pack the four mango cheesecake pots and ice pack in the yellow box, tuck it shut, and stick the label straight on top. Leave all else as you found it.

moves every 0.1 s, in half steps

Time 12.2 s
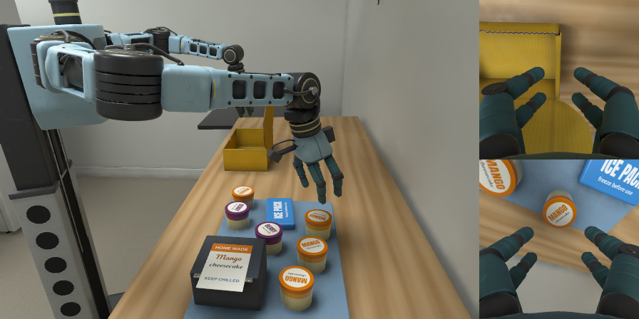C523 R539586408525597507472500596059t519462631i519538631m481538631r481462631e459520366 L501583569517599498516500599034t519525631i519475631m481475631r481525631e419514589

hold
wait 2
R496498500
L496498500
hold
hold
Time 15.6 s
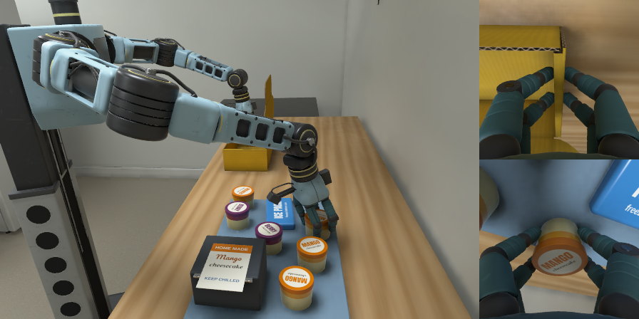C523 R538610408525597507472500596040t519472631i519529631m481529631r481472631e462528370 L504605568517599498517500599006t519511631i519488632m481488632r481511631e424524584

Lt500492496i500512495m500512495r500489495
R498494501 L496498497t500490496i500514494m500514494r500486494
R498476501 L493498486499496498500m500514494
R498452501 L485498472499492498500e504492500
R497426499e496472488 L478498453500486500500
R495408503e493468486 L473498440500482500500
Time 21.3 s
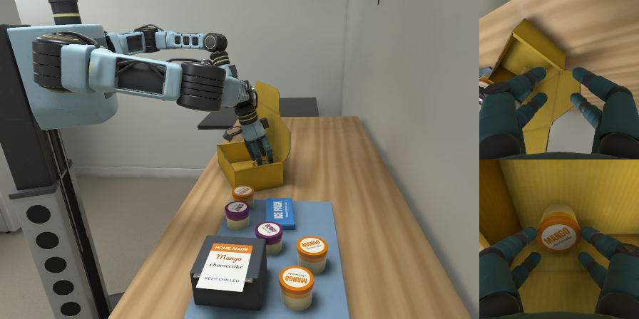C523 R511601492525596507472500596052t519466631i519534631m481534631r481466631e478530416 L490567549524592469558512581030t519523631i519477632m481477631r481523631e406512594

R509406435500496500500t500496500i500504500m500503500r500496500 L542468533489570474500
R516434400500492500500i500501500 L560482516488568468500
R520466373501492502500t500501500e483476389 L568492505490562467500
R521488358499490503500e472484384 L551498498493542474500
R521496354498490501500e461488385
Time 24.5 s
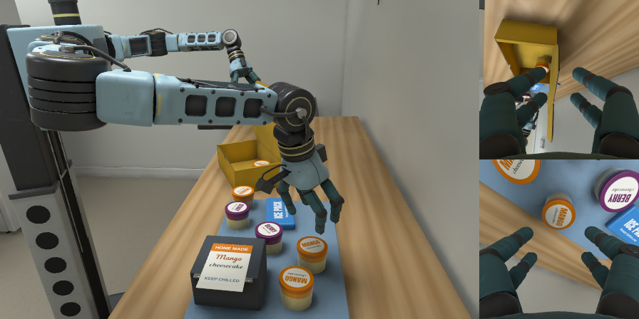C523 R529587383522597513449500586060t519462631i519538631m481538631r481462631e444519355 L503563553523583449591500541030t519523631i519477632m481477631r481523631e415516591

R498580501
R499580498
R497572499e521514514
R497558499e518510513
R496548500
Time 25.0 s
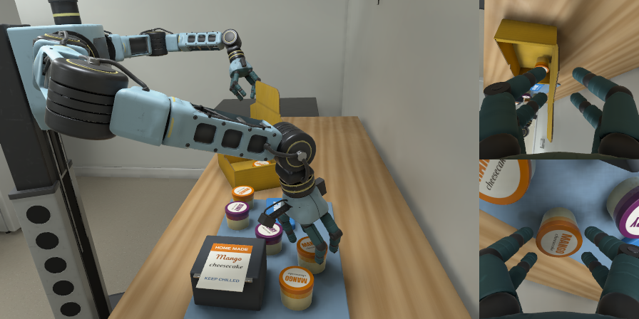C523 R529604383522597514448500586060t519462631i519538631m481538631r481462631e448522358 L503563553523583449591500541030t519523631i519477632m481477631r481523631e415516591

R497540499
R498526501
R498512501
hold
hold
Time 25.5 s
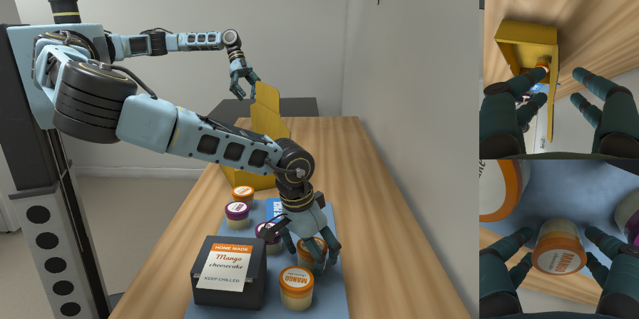C523 R529610383522597513449500586060t519462631i519538631m481538631r481462631e449524359 L503563553523583449591500541030t519523631i519477632m481477631r481523631e415516591

hold
Rt500512500i500488500m500488500r500512500
hold
Rt500512500i500488500m500488500r500512500
Rt500499500i500488500m500494500r500505500
Rt500503499i500495498m500494498r500505498
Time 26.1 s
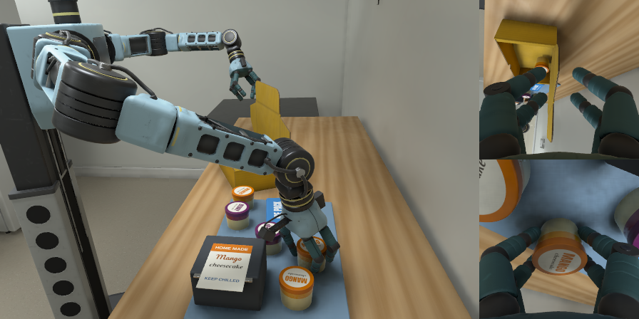C523 R529610383522597513449500586042t519471632i519529632m481530632r481470632e449524359 L503563553523583449591500541030t519523631i519477632m481477631r481523631e415516591

Rt500507498i500491497m500489497r500511497
Rt500511497i500488496m500486496r500517495
Rt500510498r500515496
R498486501i500487497m500486496
R498464501r500514497
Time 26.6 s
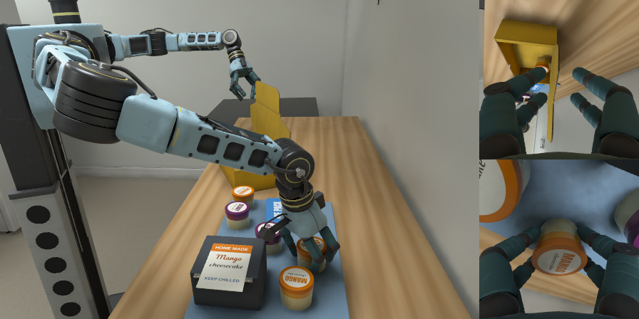C523 R529610383522597513449500586040t519472631i519528631m481529631r481471631e449524359 L503563553523583449591500541030t519523631i519477632m481477631r481523631e415516591

R498438501
R497414499
R491402514
R483396540
R469414575500504500500
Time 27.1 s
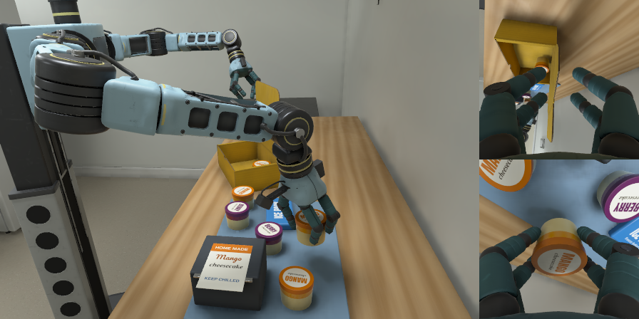C523 R529594384523597513449500586040t519472631i519528631m481529631r481471631e445520355 L503563553523583449591500541030t519523631i519477632m481477631r481523631e415516591

R458446605500506500500
R450478625501508502500
R447492633501508502500
R446498636501508502500
R444498635503506501500e547500530
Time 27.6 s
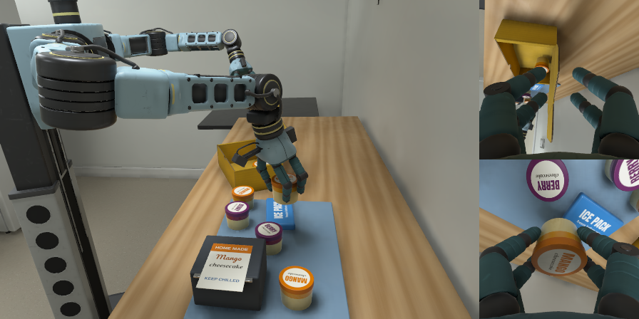C523 R518586411523597511454501589040t519472631i519528631m481529631r481471631e447519357 L503563553523583449591500541030t519523631i519477632m481477631r481523631e415516591

R444498635503506501500
R444498632502506499500
R450500634500508500500
R461500637500508500500
R473500640501508502500
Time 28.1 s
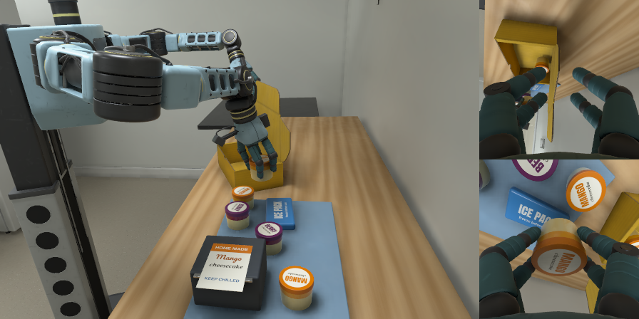C523 R508586441524597510459501591040t519472631i519528631m481529631r481471631e461521368 L503563553523583449591500541030t519523631i519477632m481477631r481523631e415516591

R485502641503508501500e578510608
R491502640503508501500e570506614
R494502641502508499500
R494500641502506499500
R496502641502506499500
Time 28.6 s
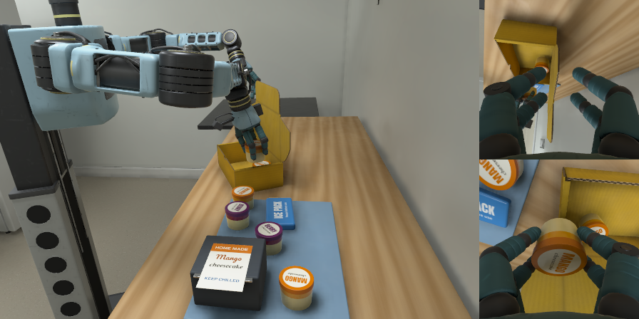C523 R506587473524597508465500594040t519472631i519528631m481529631r481471631e476523394 L503563553523583449591500541030t519523631i519477632m481477631r481523631e414516591

R496502641502508499500
R496502641502508499500
R496504640502508499500e497508643
R496506637501506497500e483506642
R498506609503506496500e478504615
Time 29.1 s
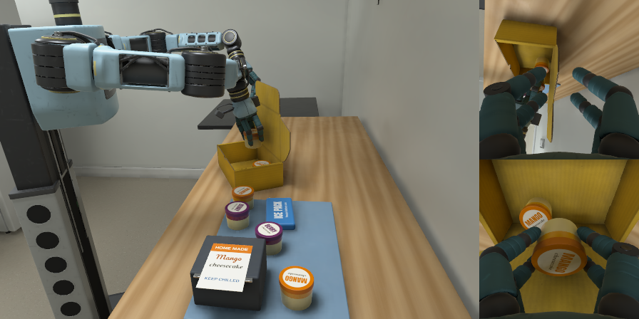C523 R505588505524597507471501596040t519472631i519528631m481529631r481471631e478526426 L503563553523583449591500541030t519523631i519477632m481477631r481523631e414516591

R499504564
hold
hold
hold
hold
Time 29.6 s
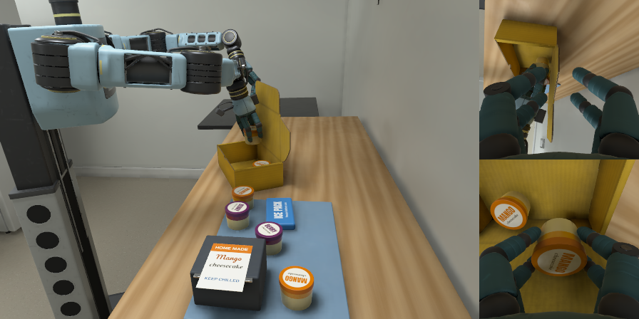C523 R505589513525597507472500596040t519472631i519528631m481529631r481471631e476526435 L503563553523583449591500541030t519523631i519477632m481477631r481523631e414516591

hold
hold
R500498496
hold
hold
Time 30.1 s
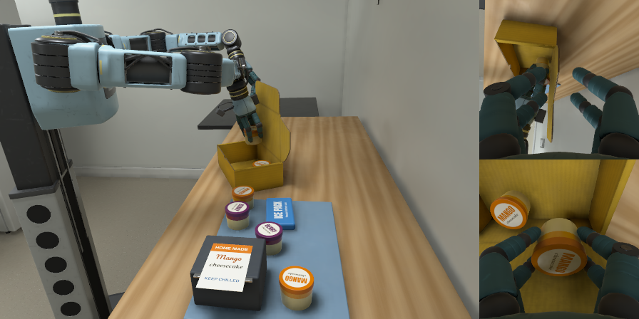C523 R505589513525596507472500596040t519472631i519528631m481529631r481471631e476526434 L503563553523583449591500541030t519523631i519477632m481477631r481523631e414516591

R498498496
hold
hold
R498530496
R500562496
R500584496
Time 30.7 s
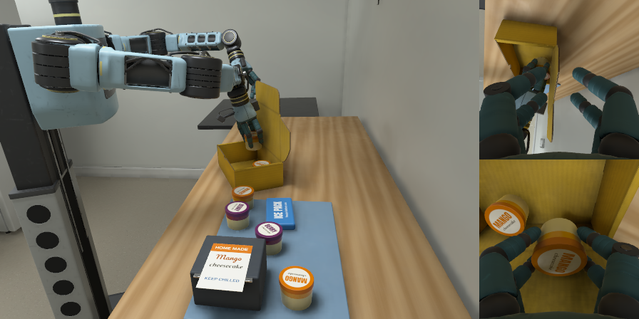C523 R506596513525597507472500596040t519472631i519528631m481529631r481471631e476528435 L503563553523583449591500541030t519523631i519477632m481477631r481523631e414516591

R499582498
R498570496
R496556497
R498544496
R498536496
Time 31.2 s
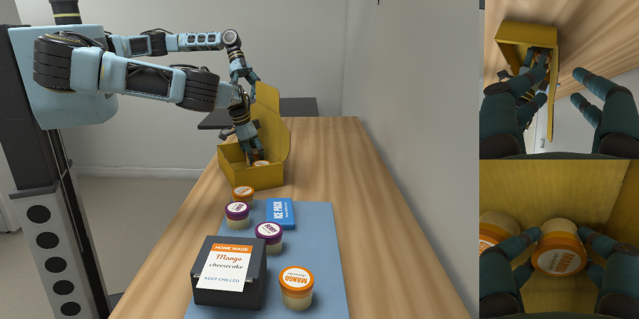C523 R506610513525597507472500596040t519472631i519528631m481529631r481471631e473536437 L503563553523583449591500541030t519523631i519477632m481477631r481523631e414516591

R498522496
hold
hold
hold
Rt500504500i500493499m500493499r500507499
Rt500499500i500500499m500500501r500499500
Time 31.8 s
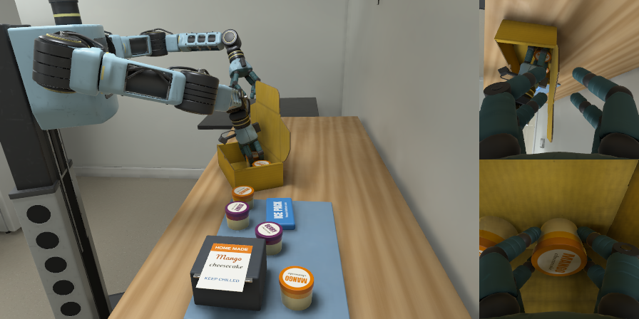C523 R506612513525597507472500596040t519472631i519528631m481529631r481471631e472538438 L503563553523583449591500541030t519523631i519477632m481477631r481523631e414516591

Rt500498500i500502500m500502500r500498500
Rt500496500i500504500m500504500r500496500
Rt500492500i500509500m500508499r500492500
Rr500492500
Ri500505500r500495500
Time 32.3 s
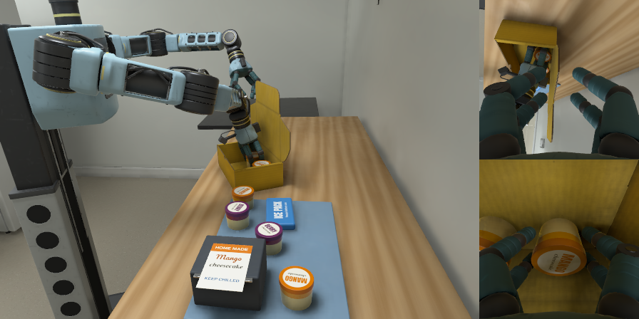C523 R506613513525597507472500596056t519464631i519536631m481536631r481464631e472538438 L503563553523583449591500541030t519523631i519477632m481477631r481523631e414516591

Rm500502500
R499486498
R499464498
R499438498e513466495
R498414496
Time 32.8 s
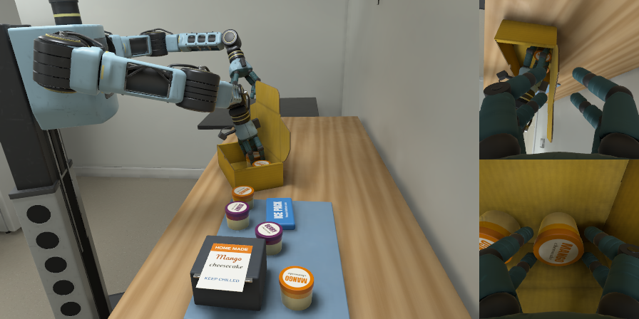C523 R506607513525596508472500596059t519462631i519537631m481538631r481462631e474535437 L503563553523583449591500541030t519523631i519477632m481477631r481523631e414516591

R499400480501502502500
R501398450499502503500m500499500
R506418411499504503500
R510450380497504504500
R511480359498504505500e511482377
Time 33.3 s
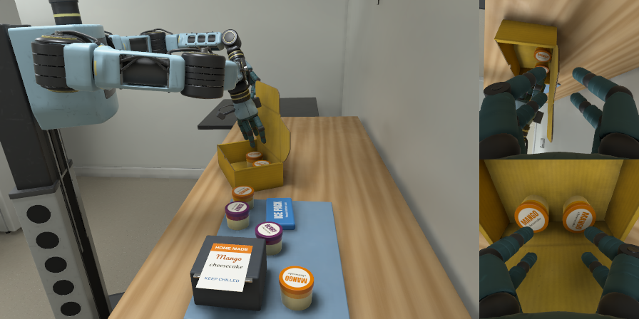C523 R507588501525597507474499597059t519462631i519537631m481538631r481462631e479526422 L503563553523583449591500541030t519523631i519477632m481477631r481523631e414516591

R511494352498506505500
R511498350498506505500
R511498350498506505500
R511500350
R511500350498504505500
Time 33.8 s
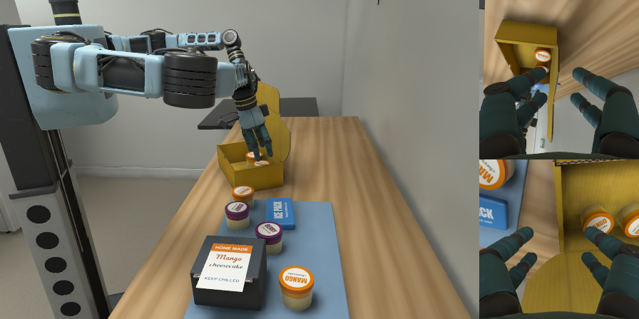C523 R510587468522597506478499597059t519462631i519537631m481538631r481462631e475524392 L503563553523583449591500541030t519523631i519477632m481477631r481523631e414516591

R511498350498506505500e448484392
R511498350497506506500
R511498350497506504500
R509500351497506504500
R511498350497506504500
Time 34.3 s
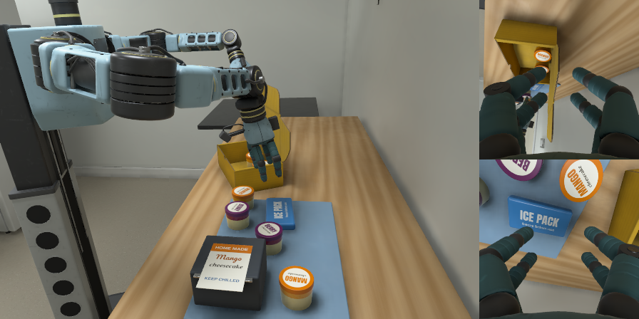C523 R512587435519598505481499598059t519462631i519537631m481538631r481462631e461521368 L503563553523583449591500541030t519523631i519477632m481477631r481523631e414516591

R510498353498504505500
R510498353498504505500
R510498353497506504500
R510498353497506504500
R511498355497506504500
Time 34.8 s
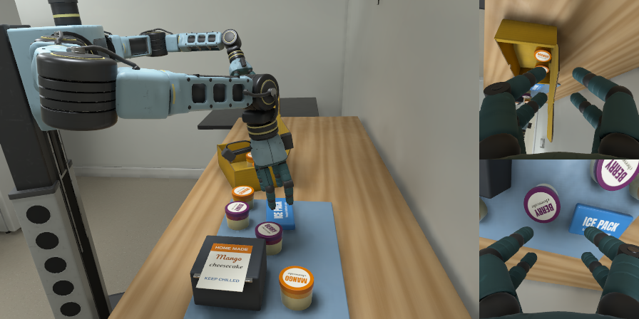C523 R515587402516599504485499599059t519462631i519537631m481538631r481462631e445519355 L503563553523583449591500541030t519523631i519477632m481477631r481523631e415516591

R511496355497504504500
R511496355497504504500
R511498355497506504500
R511498355497506504500
R507496384
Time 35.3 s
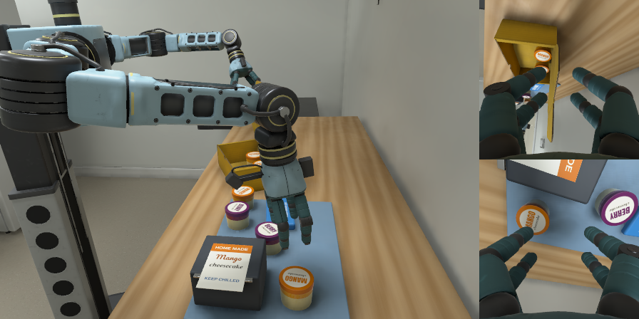C523 R517587370513599502489499599059t519462631i519537631m481538631r481462631e437518351 L503563553523583449591500541030t519523631i519477632m481477631r481523631e415516591

R503496431
hold
hold
hold
hold
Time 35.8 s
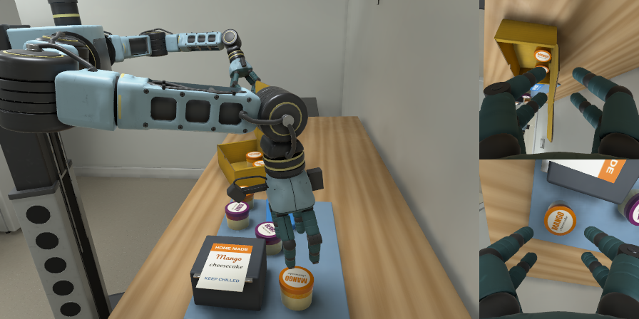C523 R518586361512599502489500599059t519462631i519537631m481538631r481462631e436518351 L503563553523583449591500541030t519523631i519477632m481477631r481523631e415516591

hold
hold
R497500504
hold
hold
hold
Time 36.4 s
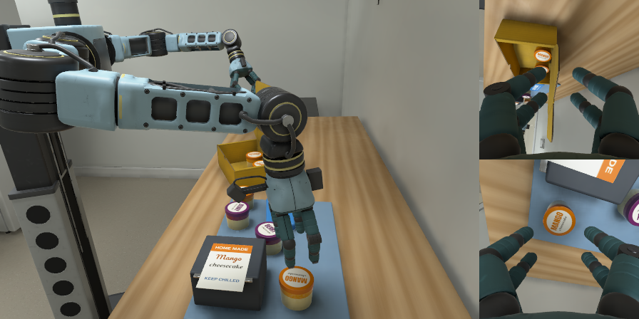C523 R518587361512599501489500599059t519462631i519537631m481538631r481462631e436518351 L503563553523583449591500541030t519523631i519477632m481477631r481523631e415516591

R498528501i500501500m500501500
R500558500
R500578500
R500580500
R498570501
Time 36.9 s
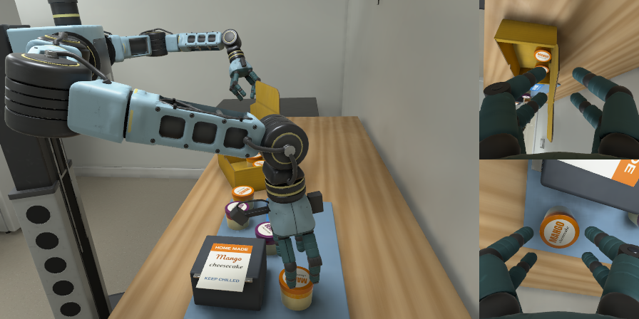C523 R519599361512599502489500599060t519462631i519538631m481538631r481462631e439520353 L503563553523583449591500541030t519523631i519477632m481477631r481523631e415516591

R496558502e522508509
R496548502
R498540501
R497526499
hold
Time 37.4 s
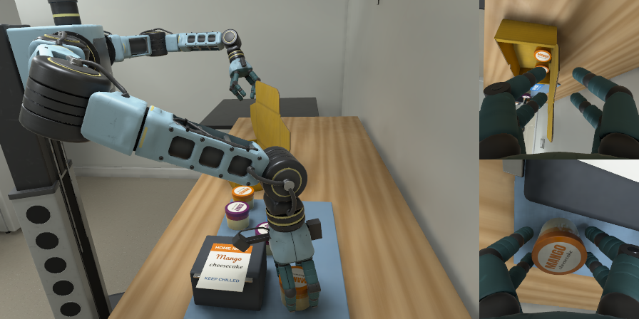C523 R518610361512599502489500599060t519462631i519538631m481538631r481462631e443522354 L503563553523583449591500541030t519523631i519477632m481477631r481523631e415516591

hold
R496498502
hold
Rt500506500i500494500m500494500r500506500
Rt500512500i500488500m500488500r500512500
